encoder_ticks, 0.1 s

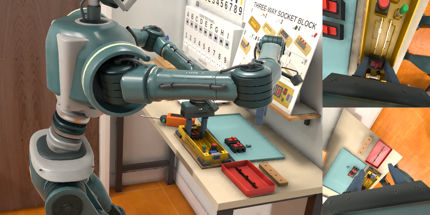R joints 101 42 -94 96 -82 92 -86, 481 -192 219, 0 0 -100, -64 -76 0, 66. L joints 79 30 -100 104 77 -77 -15, 413 89 33, 0 0 -100, -100 1 0, 43. Torso joints 391. Base. Camera -215 -1203 732, 33 86 -39, 94 -33 6
3196,2529,981,3144,1119,3100,1071,66,2949,2391,911,3228,2923,1169,1882,43,391,0,0,2048

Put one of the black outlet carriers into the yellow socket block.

3194,2527,980,3139,1119,3100,1068,66,2935,2388,903,3215,2911,1181,1877,31,390,0,0,2048
